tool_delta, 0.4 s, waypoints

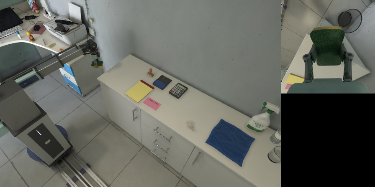R -442 1163 1356, 0 100 0, 2 0 100, 55. Base. Camera 1648, -1 77 64, 100 1 0

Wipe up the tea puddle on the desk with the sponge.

R610567504500501474497
